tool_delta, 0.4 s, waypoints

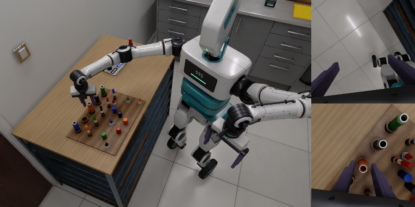R -382 1044 835, -2 99 14, 99 0 14, 42. L 272 821 410, 0 100 0, -67 0 74, 128. Base. Camera 1129, 1 78 63, 100 -1 0

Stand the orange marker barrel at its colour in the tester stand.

R497500520500500500475 L499500500 B500500500
